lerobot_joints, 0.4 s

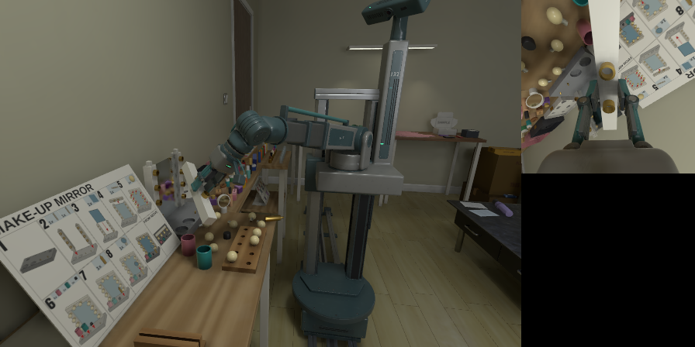R joints 31 100 82 100 -35 -78 -77, 593 -478 219, 1 -66 -76, 72 -52 46, 29. Torso joints 573. Base. Camera 1306 -194 492, -94 -15 -29, -16 99 1
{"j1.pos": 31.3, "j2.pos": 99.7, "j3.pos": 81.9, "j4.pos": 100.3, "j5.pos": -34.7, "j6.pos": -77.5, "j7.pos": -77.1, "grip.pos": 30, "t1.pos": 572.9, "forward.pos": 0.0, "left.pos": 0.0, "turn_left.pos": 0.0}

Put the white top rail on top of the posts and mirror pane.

{"j1.pos": 38.1, "j2.pos": 98.3, "j3.pos": 50.3, "j4.pos": 68.2, "j5.pos": -58.3, "j6.pos": -58.6, "j7.pos": -45.5, "grip.pos": 0, "t1.pos": 572.9, "forward.pos": -0.3, "left.pos": 0.0, "turn_left.pos": 0.0}
